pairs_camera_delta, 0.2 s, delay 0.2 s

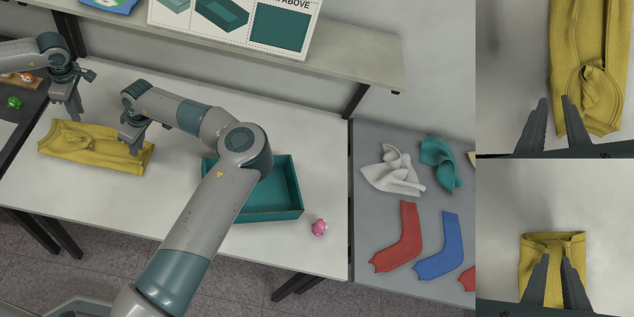R -315 -30 1064, -28 47 84, -37 75 -55, 20. L -511 -142 1098, -15 53 84, -4 84 -54, 24. Base. Camera 1745, 14 -52 -84

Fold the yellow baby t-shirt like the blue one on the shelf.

R: position x=-5 y=-10 z=-12 rotation rx=+0.4 ry=+2.9 rz=+4.1 | L: position x=-5 y=-10 z=-9 rotation rx=+1.1 ry=-2.9 rz=-4.6 | base forward=+0 left=+0 turn_left=+0.0
